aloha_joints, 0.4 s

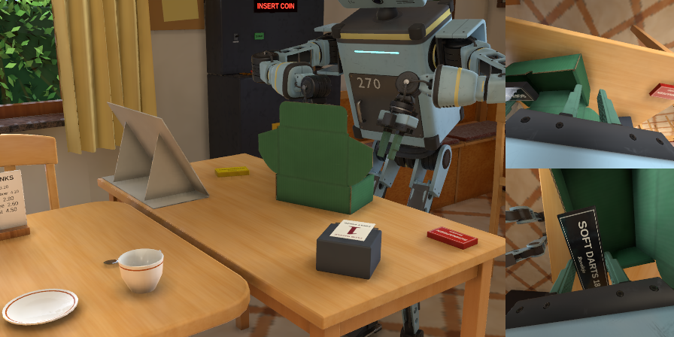R joints 105 13 -94 90 83 -84 161, 474 -7 128, -1 0 -100, 99 11 -1, 51. L joints 91 59 -81 133 58 -79 61, 427 216 152, 35 -10 -93, 24 97 -1, 30. Torso joints 443. Base. Camera 1853 1040 541, -70 -67 -26, -69 73 -1
[1.588, 1.031, -1.417, 2.319, 1.004, -1.378, 1.062, 0.27, 1.825, 0.229, -1.643, 1.567, 1.446, -1.465, 2.807, 0.46, 0.443, 0.000, 0.000, 0.000]

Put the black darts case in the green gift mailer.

[1.591, 1.029, -1.415, 2.321, 1.006, -1.381, 1.064, 0.27, 1.830, -0.005, -1.641, 1.239, 1.475, -1.458, 2.681, 0.44, 0.442, 0.000, 0.000, 0.000]
